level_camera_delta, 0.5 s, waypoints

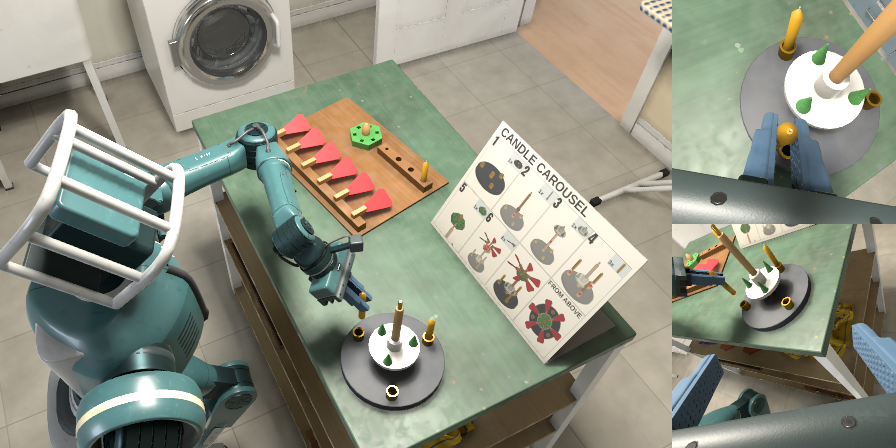R 13 965 296, 37 50 78, 76 31 -56, 110. L 52 1053 670, 62 76 -16, -25 -1 -97, 13. Base. Camera 1180, 0 77 64, 100 0 0

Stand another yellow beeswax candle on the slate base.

R500500500 L493516482500499501487
